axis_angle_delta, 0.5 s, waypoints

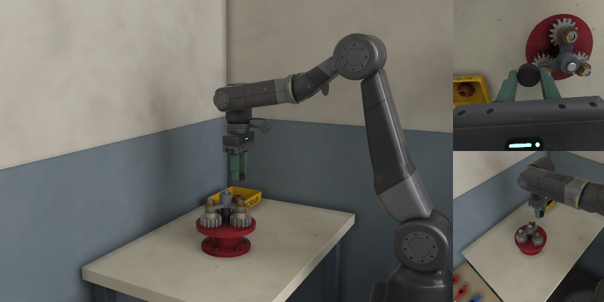R 556 -141 995, 0 -1 -100, 12 99 -1, 35. Base. Camera 103 1085 1347, 36 -91 -21, -93 -37 -1

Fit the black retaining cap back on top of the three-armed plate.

position: 1.1 7.4 -0.7; rotation: 0.95 -0.31 0.09 0.3; gripper: 0.0
base: 0.0 0.0 0.0
